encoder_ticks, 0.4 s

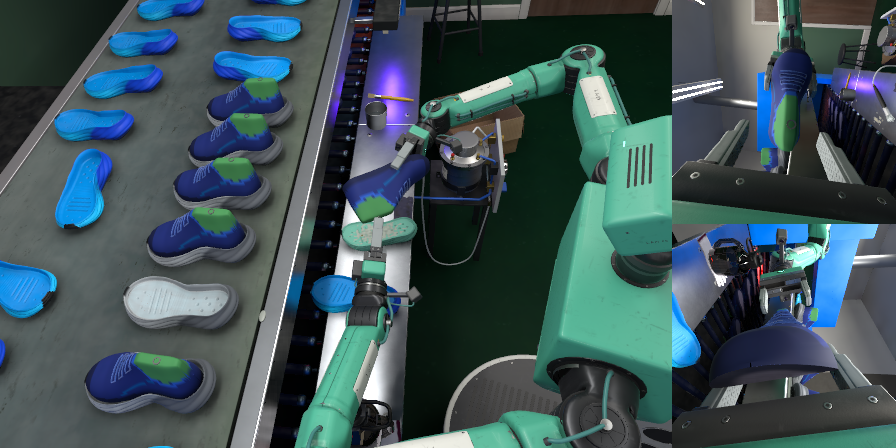R joints 89 76 -100 112 -2 43 -17, 533 -235 1042, 19 98 -10, -13 12 98, 89. L joints 94 36 -117 118 -83 -32 -112, 518 -68 1031, 25 -96 14, 14 -11 -98, 82. Torso joints 573. Base. Camera 254 540 1920, 32 -53 -78, -91 -39 -11
3064,2917,914,3320,2024,2540,1856,89,3121,2453,722,3395,1107,1683,779,82,573,0,0,2048

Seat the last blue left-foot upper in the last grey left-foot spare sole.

3068,2918,911,3320,2034,2541,1849,79,3112,2349,750,3328,1186,1674,743,82,571,0,0,2048
